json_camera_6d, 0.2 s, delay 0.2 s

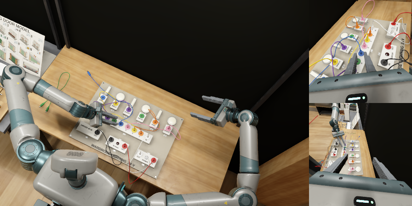R 216 16 1531, -72 -20 66, 57 -72 40, 100. L -222 101 1781, 63 27 73, 8 91 -41, 27. Base. Camera 1751, 11 -42 -90
{"right": {"position": [0.216, 0.016, 1.531], "rotation": [-0.393, -0.666, -0.634, 0.570, -0.718, 0.400], "gripper": 0.100}, "left": {"position": [-0.222, 0.101, 1.781], "rotation": [0.772, -0.318, -0.551, 0.082, 0.908, -0.410], "gripper": 0.027}, "base": [0.000, 0.000, 0.000]}

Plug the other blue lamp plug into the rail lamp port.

{"right": {"position": [0.215, 0.016, 1.531], "rotation": [-0.394, -0.666, -0.634, 0.570, -0.718, 0.400], "gripper": 0.100}, "left": {"position": [-0.254, 0.051, 1.744], "rotation": [0.919, -0.109, -0.379, -0.066, 0.905, -0.420], "gripper": 0.027}, "base": [0.000, 0.000, 0.000]}
